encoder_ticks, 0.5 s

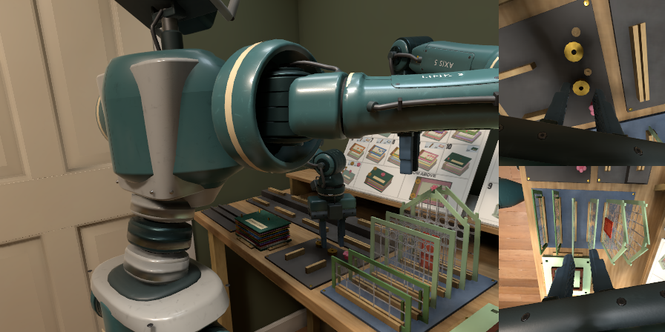R joints 85 72 -68 126 -82 104 -35, 346 -290 259, 0 0 -100, 100 1 0, 22. L joints 74 -2 -100 83 -105 79 134, 374 -98 36, 0 0 -100, 72 -70 1, 32. Torso joints 405. Base. Camera -300 -516 409, 68 71 -20, 71 -70 -7
3011,2862,1269,3486,1120,3236,1646,22,2893,2020,907,2995,854,2943,3577,32,405,0,0,2048

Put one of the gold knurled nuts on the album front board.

3011,2862,1269,3486,1120,3236,1646,22,2873,2014,893,2974,839,2925,3570,32,405,0,0,2048
